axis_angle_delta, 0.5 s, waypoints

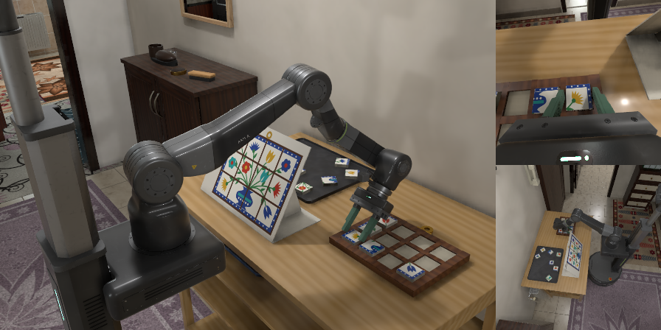R 558 -200 43, -67 0 -74, 1 100 0, 54. Base. Camera -317 -1002 854, 49 75 -45, 82 -57 -6

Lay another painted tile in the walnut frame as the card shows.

position: 0.1 0.3 4.6; rotation: -0.17 -0.71 0.69 1.5
